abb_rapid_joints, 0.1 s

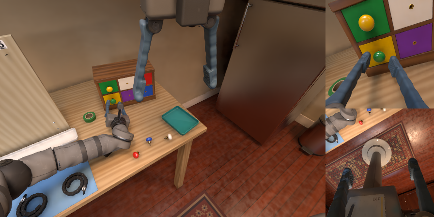R joints 127 33 -81 114 -94 127 -139, 327 -94 1255, 0 0 -100, 5 -100 0, 124. L joints 58 19 -94 78 -2 -85 -74, 741 95 871, 98 14 -12, 7 -89 -45, 42. Camera 100 -18 1430, 70 -16 -70, -22 -98 0
T_ROB_R: MoveAbsJ [127.4,33.0,-80.9,114.3,-93.6,127.1,-139.5], vmax, fine, tool0;
T_ROB_R: g_MoveTo 124.0;
T_ROB_L: MoveAbsJ [57.7,18.6,-93.7,77.7,-2.3,-85.4,-74.4], vmax, fine, tool0;
T_ROB_L: g_MoveTo 41.5;

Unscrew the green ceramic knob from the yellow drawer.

T_ROB_L: MoveAbsJ [59.5,17.6,-95.2,74.3,-1.8,-82.7,-77.6], vmax, fine, tool0;
